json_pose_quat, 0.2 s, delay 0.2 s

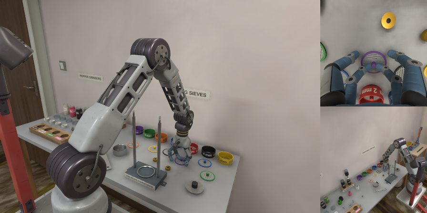R 791 -111 21, 0 0 -100, 0 100 0, 65, tips 18 -41 147, 18 41 146, -18 12 147, -18 -12 147. Base. Camera 6 -414 599, 83 46 -32, 49 -87 3
{"arm": {"position": [0.791, -0.111, 0.021], "rotation": [0.001, 0.002, -1.000, -0.001], "gripper": 0.065, "thumb": [0.018, -0.041, 0.147], "index": [0.018, 0.041, 0.146], "middle": [-0.018, 0.012, 0.147], "ring": [-0.018, -0.012, 0.147]}, "base": [0.000, 0.000, 0.000]}

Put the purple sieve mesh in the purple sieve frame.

{"arm": {"position": [0.791, -0.111, 0.039], "thumb": [0.018, -0.040, 0.147], "middle": [-0.018, -0.002, 0.142], "ring": [-0.018, 0.002, 0.142]}}
